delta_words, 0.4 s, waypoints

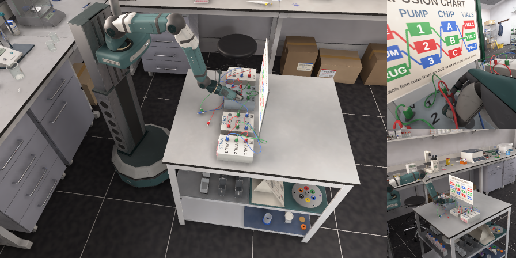R 228 1084 1163, 76 55 33, 45 -8 -89, 2, tips 19 34 107, 18 56 109, 7 45 63. Base. Camera 1173, -4 76 65, 100 5 0

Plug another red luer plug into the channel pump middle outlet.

R left 2 down 6 away 2 close 2t501517490i504483489m500500500 B500500500
